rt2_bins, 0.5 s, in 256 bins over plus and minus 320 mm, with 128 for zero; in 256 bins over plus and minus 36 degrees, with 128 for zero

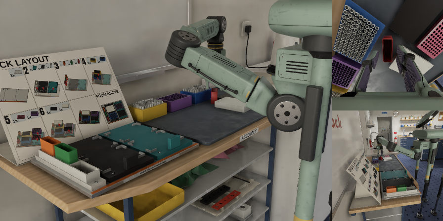R 662 -254 79, 0 0 -100, -83 -56 0, 44. Base. Camera -168 905 403, 66 -69 -29, -73 -69 -2

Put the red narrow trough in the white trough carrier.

0 128 128 117 127 128 129 218 128 128 128
